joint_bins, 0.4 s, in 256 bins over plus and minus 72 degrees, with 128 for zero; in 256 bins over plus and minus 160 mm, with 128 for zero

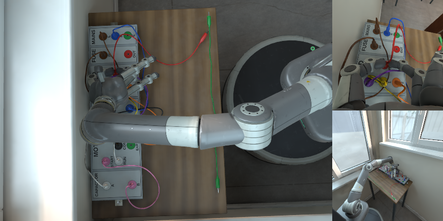R joints -9 56 -47 56 -39 103 143, 650 -316 75, -36 -61 -71, -92 37 15, 5, tips 0 -17 158, 30 122 160, 0 12 160, -30 121 160. Torso joints 506. Base. Camera 614 12 1373, -4 -11 -99, -90 43 -1

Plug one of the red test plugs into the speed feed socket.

128 129 128 129 129 126 130 0 128 140 119 128 118 136 128 111 113 128 118 136 128 128 128 128
